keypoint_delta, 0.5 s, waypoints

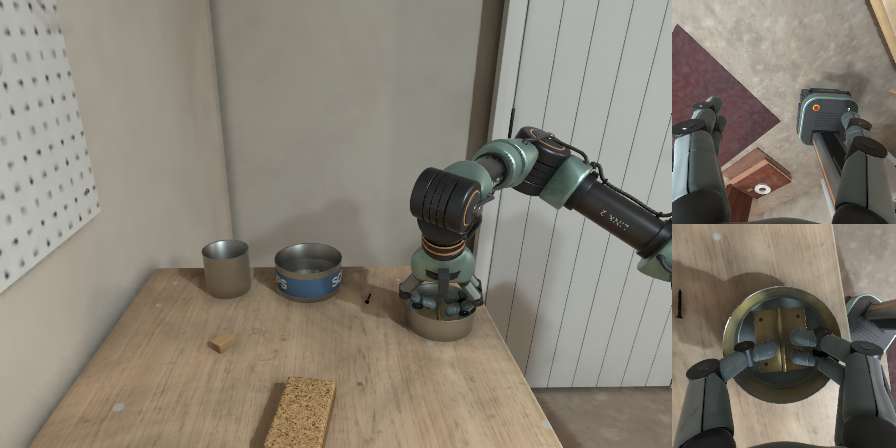R 167 421 638, 12 93 35, 99 -7 -16, 12, tips 0 -16 130, 12 14 131, -12 14 131. L 759 450 -57, 0 100 0, -72 0 70, 126, tips 0 75 145, 12 -74 147, -12 -74 147. Camera 446, 0 39 92, 100 0 0

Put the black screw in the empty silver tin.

R498484505492503493501503492t500499500i500501500m500501500 L501500500499500499499500499
